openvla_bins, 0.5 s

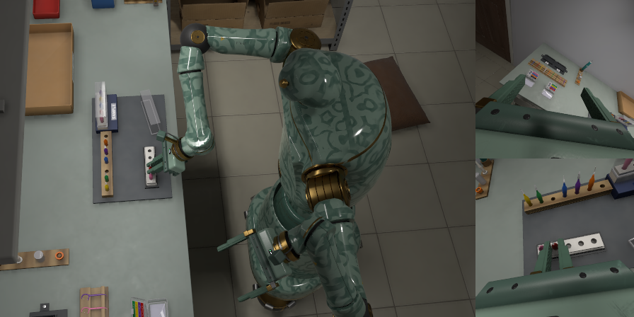R -265 30 1980, -75 41 52, -12 -86 49, 14. L -9 256 1447, -85 45 27, -39 -89 25, 110. Base. Camera 2573, 8 -50 -86

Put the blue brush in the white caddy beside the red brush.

109 111 100 128 130 129 32 128 128 128 128 128 128 255 128 128 128
